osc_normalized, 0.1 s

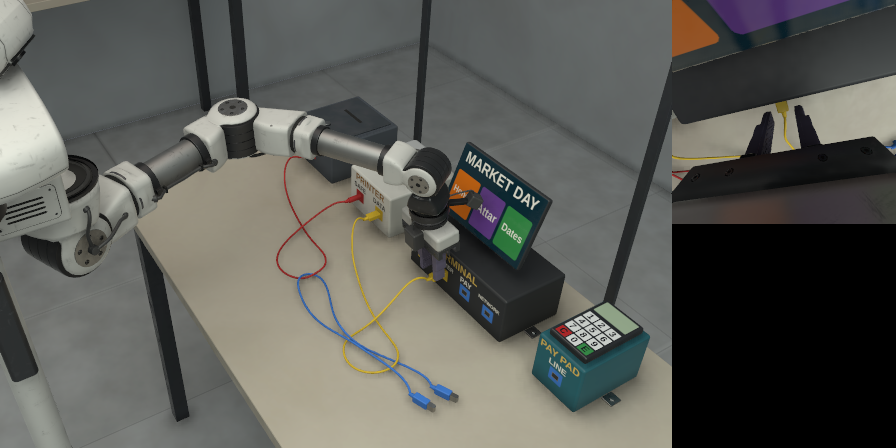R 818 -188 71, 14 0 -99, -3 -100 -1, 30. Base. Camera 104 -1010 1006, 41 67 -61, 85 -53 0

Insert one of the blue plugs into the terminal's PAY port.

[-0.082, -0.074, 0.039, 0.041, -0.007, -0.112, 0.69, 0.000, 0.000, 0.000]
